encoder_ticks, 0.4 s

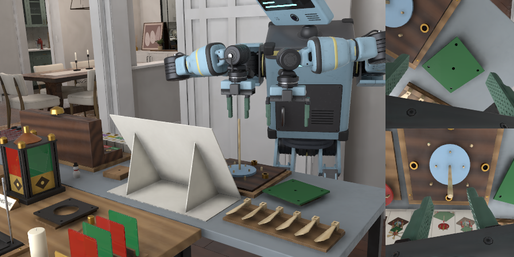R joints 114 52 -79 118 97 -100 75, 428 -231 234, 0 0 -100, 14 99 0, 48. L joints 127 2 -99 79 -74 84 -104, 481 -59 222, 0 0 -100, 0 100 0, 110. Torso joints 438. Base. Camera 1906 20 551, -93 -27 -24, -26 96 -4
3345,2641,1155,3393,3147,907,2899,48,3498,2066,921,2952,1204,3007,865,110,438,0,0,2048

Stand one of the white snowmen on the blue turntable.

3397,2756,1178,3481,3194,873,2895,48,3500,2066,922,2953,1204,3008,866,110,438,0,0,2048
